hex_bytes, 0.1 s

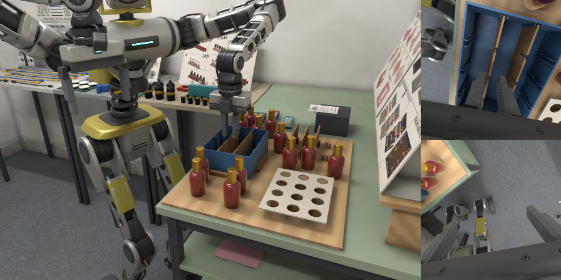R -240 208 662, 0 100 0, -72 0 -69, 110. L 48 381 875, 0 100 0, 91 0 -41, 20. Base. Camera 478, -1 42 91, 100 3 0

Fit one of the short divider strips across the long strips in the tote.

80080080080080080000087F8E0779800800800D11800800800
